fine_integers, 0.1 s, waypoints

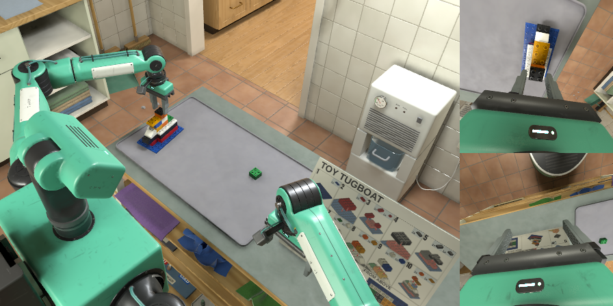R 405 -276 255, 0 0 -100, 0 100 0, 110. L 590 473 132, 0 0 -100, -20 98 0, 40. Base. Camera -74 -566 1158, 49 50 -72, 72 -69 1
40537,-27610,25508,-8,-31394,24,11000,59030,47265,13242,-3135,31253,-62,3982,0,0,0

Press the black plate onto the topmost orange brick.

40510,-27675,25481,-7,-31403,16,11000,58214,46527,15656,-3107,31266,-116,3982,52,-29,-1
